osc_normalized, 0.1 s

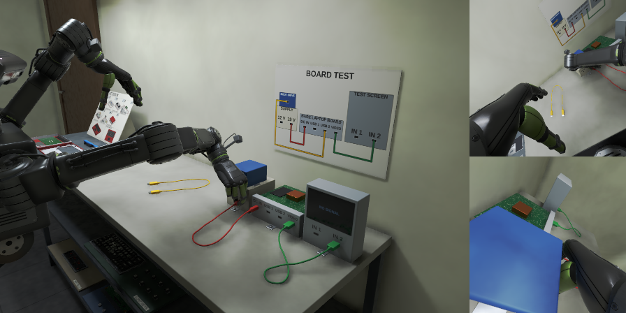R 607 -324 50, 13 -4 -99, -8 -100 3, 4, tips 10 32 124, 24 50 126, 7 54 126, -9 40 59, -20 38 54. L 354 -69 358, 0 0 -100, -100 0 0, 96, tips 15 12 123, 21 -106 124, 4 -106 125, -13 -107 122, -28 -104 102. Base. Camera -61 -1048 521, 63 71 -31, 75 -67 0

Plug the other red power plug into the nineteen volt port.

[0.017, 0.008, -0.004, 0.000, 0.000, 0.000, 1.00, 0.000, 0.000, 0.000, 0.000, 0.000, 0.000, 0.000, 0.000, 0.000, 0.000, 0.000, 0.000, 0.000, 0.000, 0.000, -0.003, -0.001, 0.001, 0.000, 0.000, 0.000, -1.00, 0.000, 0.000, 0.000, 0.000, 0.000, 0.000, 0.000, 0.000, 0.000, 0.000, 0.000, 0.000, 0.000, 0.000, 0.000, -0.002, -0.001, -0.002]
